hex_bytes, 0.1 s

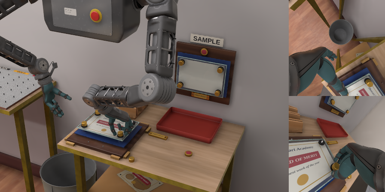R -91 950 1433, 0 100 -1, 98 0 17, 31, tips 14 24 124, 24 70 125, 6 69 125, -10 40 65. L -361 931 1619, 78 50 -37, 45 -87 -21, 96, tips 15 12 123, 24 -106 124, 6 -106 125, -10 -41 66. Base. Camera 1025, 1 47 88, 100 -1 0

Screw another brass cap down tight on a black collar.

8008008007FE80859CB12800800800800800800800800800800800800800800800800800800000800800800800800800800800800800800800800800800
